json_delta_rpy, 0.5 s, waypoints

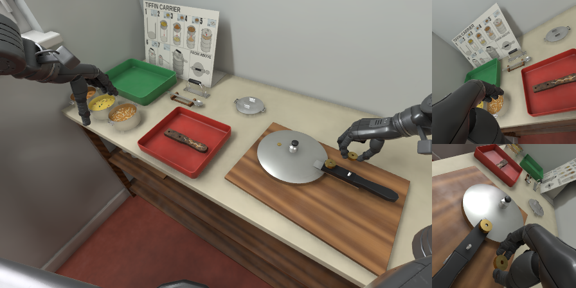R 573 -466 865, 0 -1 -100, 35 94 -1, 21, tips 15 28 125, 24 63 126, 6 64 126, -10 41 59, -21 41 54. L 467 192 1051, 0 0 -100, -100 0 0, 96, tips 15 12 123, 21 -106 124, 4 -106 125, -13 -107 122, -28 -104 102. Base. Camera 118 -206 1368, 64 20 -75, 23 -97 -7

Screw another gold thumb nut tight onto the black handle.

{"right": {"position": {"x": -57.4, "y": 14.0, "z": 49.3}, "rotation": {"roll": 0.0, "pitch": 0.1, "yaw": 0.0}, "grip": 0.17, "thumb": {"thumb_x": 0.7, "thumb_y": 2.1, "thumb_z": -1.3}, "index": {"index_x": 0.0, "index_y": -1.1, "index_z": -0.9}, "middle": {"middle_x": 0.0, "middle_y": -1.6, "middle_z": -0.4}, "ring": {"ring_x": 0.2, "ring_y": -0.1, "ring_z": 3.0}, "little": {"little_x": 0.3, "little_y": -0.2, "little_z": 1.4}}, "left": {"position": {"x": -0.9, "y": 0.1, "z": 0.3}, "rotation": {"roll": -0.1, "pitch": 0.0, "yaw": 0.0}}, "base": {"forward": 0.0, "left": -0.1, "turn_left": 0.0}}
